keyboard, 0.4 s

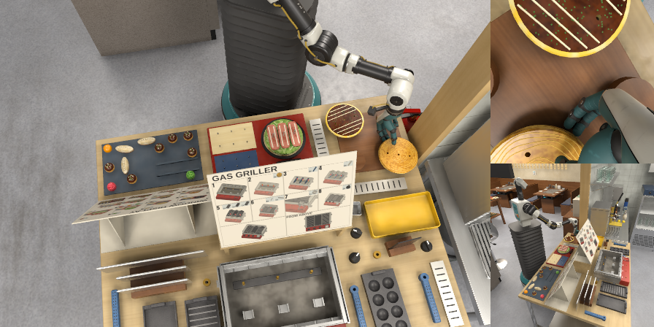R 505 1497 687, 31 67 -68, -27 74 61, 33, tips 15 22 124, 23 72 125, 6 70 125, -10 41 66, -22 39 60. Base. Camera 1538, -2 93 37, 100 2 0

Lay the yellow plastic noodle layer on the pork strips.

> d5 f1 s10 k3 l1 x20 thumb 0 11 0 index 0 -11 0 middle 0 -12 0
